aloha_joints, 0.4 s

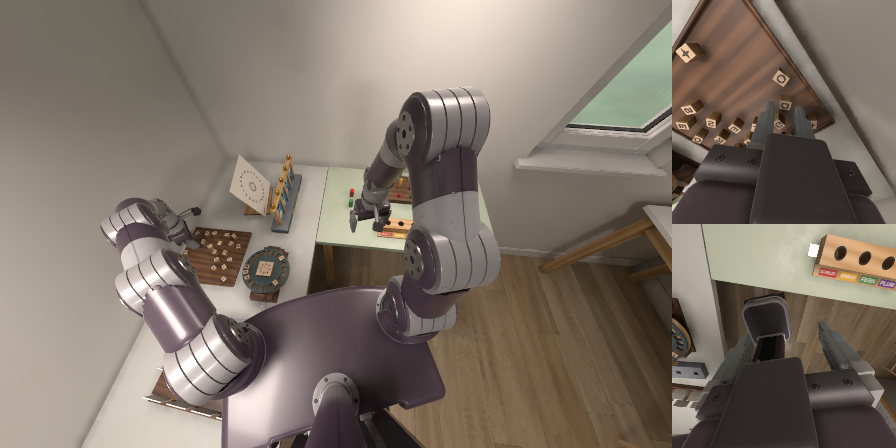R joints 4 11 29 117 0 23 -4, 358 -207 1009, 0 0 -100, 0 -100 0, 94. L joints 29 75 9 51 0 45 82, 527 447 844, 0 0 -100, 94 35 0, 27. Torso joints 789. Base. Camera 9 -14 1650, 50 -12 -86, -23 -97 0
[0.505, 1.314, 0.149, 0.892, -0.003, 0.784, 1.430, 0.29, 0.065, 0.190, 0.507, 2.042, 0.001, 0.403, -0.066, 1.00, 0.789, 0.000, 0.000, 0.000]

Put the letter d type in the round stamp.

[0.505, 1.363, 0.145, 0.856, -0.003, 0.772, 1.429, 0.29, 0.065, 0.190, 0.507, 2.042, 0.001, 0.403, -0.066, 1.00, 0.789, 0.000, 0.000, -0.001]
